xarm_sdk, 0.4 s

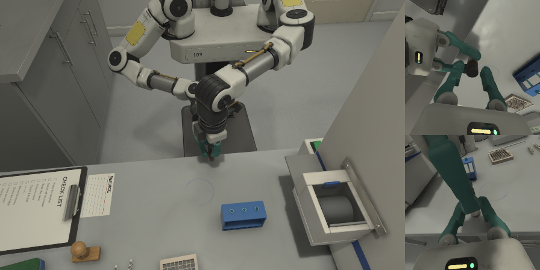R 524 -108 57, 96 12 -26, 12 -99 -1, 21. L 532 -107 91, 0 0 -100, 95 31 0, 31. Camera 941 -167 666, -61 5 -79, 9 100 -1
right.set_servo_cartesian([524.2, -107.5, 57.5, -178.0, -75.2, 5.1])
right.set_gripper_position(247)
left.set_servo_cartesian([531.8, -106.7, 90.8, -179.9, 0.0, 108.2])
left.set_gripper_position(361)

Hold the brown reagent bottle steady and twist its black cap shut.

right.set_servo_cartesian([524.2, -107.5, 57.5, -178.2, -75.2, 5.2])
right.set_gripper_position(0)
left.set_servo_cartesian([531.3, -106.4, 90.8, -180.1, -0.3, 107.8])
left.set_gripper_position(172)
